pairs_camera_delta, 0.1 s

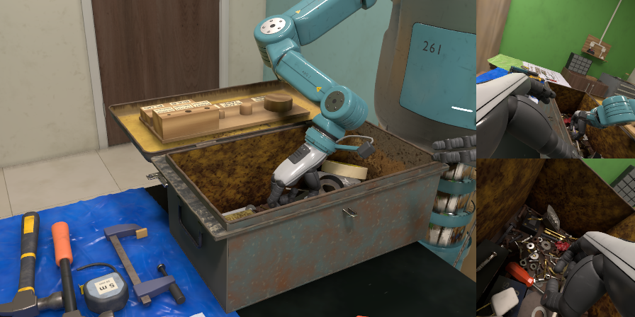R 106 107 918, 4 91 40, -96 15 -25, 5, tips 18 32 106, 18 61 108, 6 44 74. L 351 -22 755, -61 3 80, 78 -16 60, 96, tips 15 12 123, 21 -106 124, 4 -106 125. Base. Camera 1321, 2 -89 -45

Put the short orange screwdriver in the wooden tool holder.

R: position x=+0 y=+6 z=+3 rotation rx=+0.0 ry=+0.4 rz=+0.2 grip=+1 thumb thumb_x=+0 thumb_y=+0 thumb_z=+0 index index_x=+0 index_y=+0 index_z=+0 middle middle_x=+0 middle_y=+0 middle_z=+0 | base forward=+0 left=+0 turn_left=+0.0
